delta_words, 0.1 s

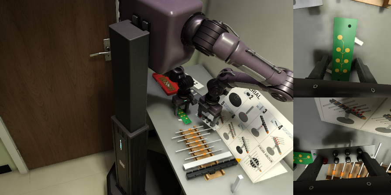R 334 936 885, 0 100 0, 60 0 -80, 85. L 222 1004 1001, 0 100 0, -91 0 -42, 57. Base. Camera 1025, 2 67 74, 100 -3 0

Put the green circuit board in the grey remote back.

R close 3 L away 1 close 20 B500500500
